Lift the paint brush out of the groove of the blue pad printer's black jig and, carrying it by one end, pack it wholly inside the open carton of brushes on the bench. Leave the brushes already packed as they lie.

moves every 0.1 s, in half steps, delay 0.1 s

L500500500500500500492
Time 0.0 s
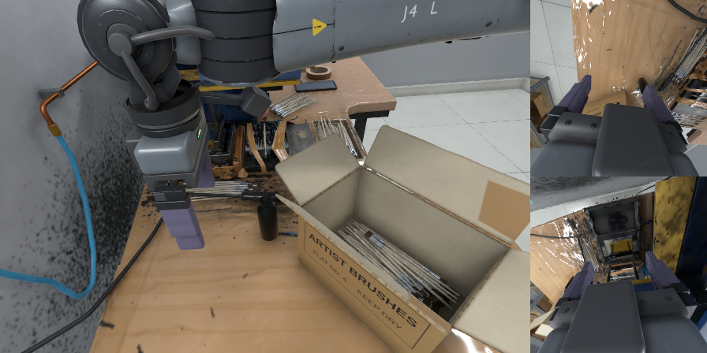C541 R434553417500600500498500600094e523490433 L472568311500600500498500600094e562510317

L503502508500504500500
L505506518501512502484
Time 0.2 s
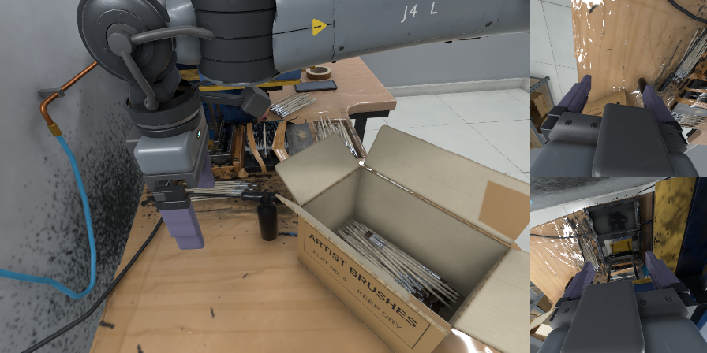C541 R434553417500600500498500600094e523490433 L472568312500600500499500600089e562510317

L507512533504520502500
L511516547505528504491
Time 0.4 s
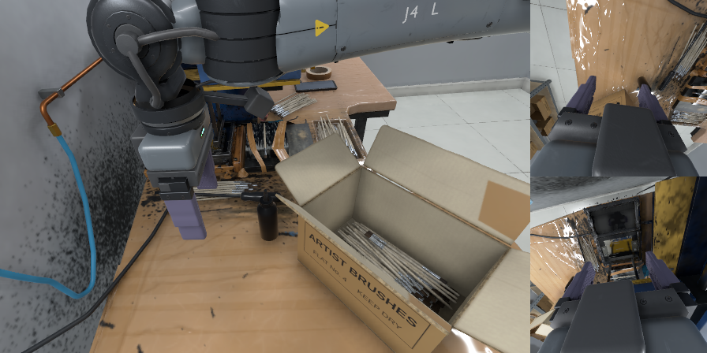C541 R434553417500600500498500600094e523490433 L472569314499600501504499600078e563510318

L513518554506532506500
L514518555506534506492
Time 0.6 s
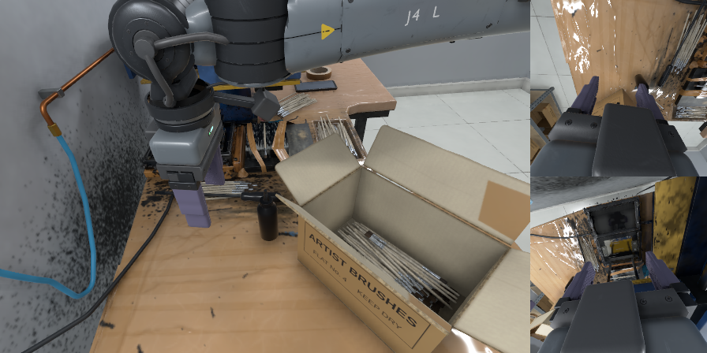C541 R434553417500600500498500600094e523490433 L474571321497600503519497598069e566511321

L515518557504534507500
L515518557503534505492
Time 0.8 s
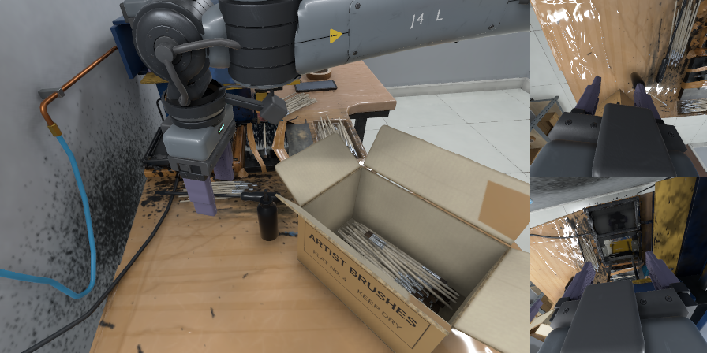C541 R434553417500600500498500600094e523490433 L475573327496600506531496595061e568511323

L515520557505536504500
L513518558506536506492
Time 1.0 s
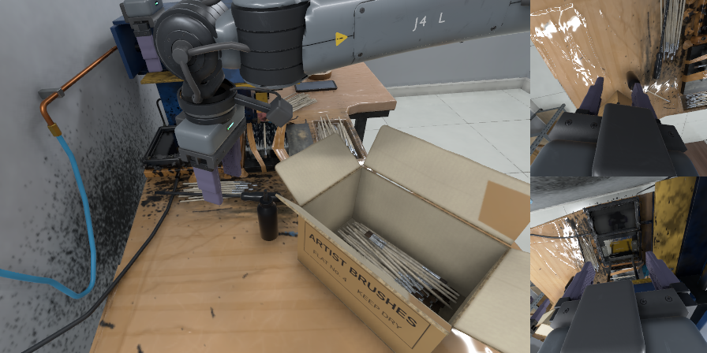C541 R434553417500600500498500600094e523490433 L477575332495600507541496591053e569511323

L514520560506534506500
L516520559506534506492
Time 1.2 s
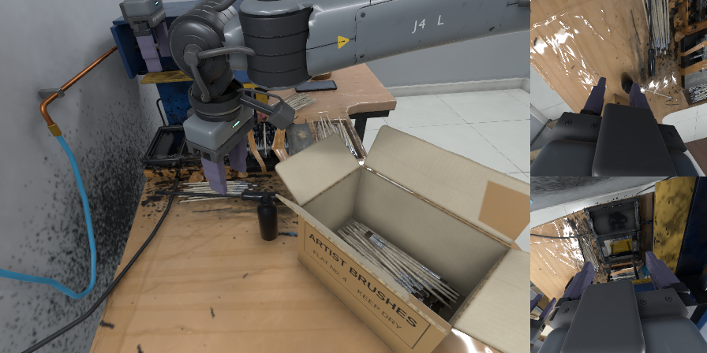C541 R434553417500600500498500600094e523490433 L478577339494599510553495585045e570511325

L515518557506534506500
L515518557506534506491
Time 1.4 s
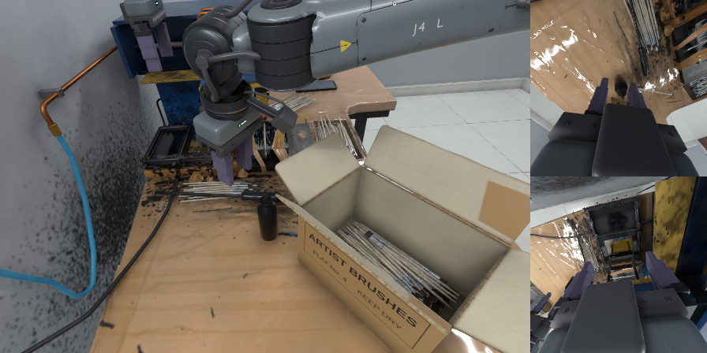C541 R434553417500600500498500600094e523490433 L480579347493599514566494575037e572511326

L515518557505536504500
L515518557505536504500
